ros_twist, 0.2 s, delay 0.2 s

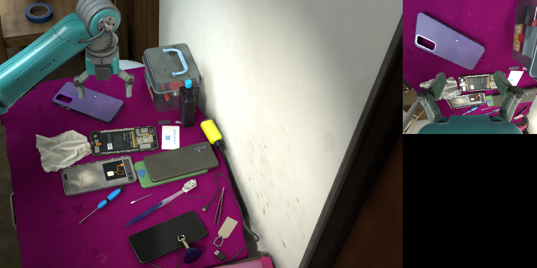R 921 165 75, 0 -1 -100, 98 -18 0, 96. Camera 792 -790 1044, 24 61 -75, 95 -30 7

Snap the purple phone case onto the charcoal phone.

twist: {linear: {x: -0.049, y: 0.072, z: -0.017}, angular: {x: -0.01, y: 0.00, z: 1.28}}
gripper: {position: 0.096}
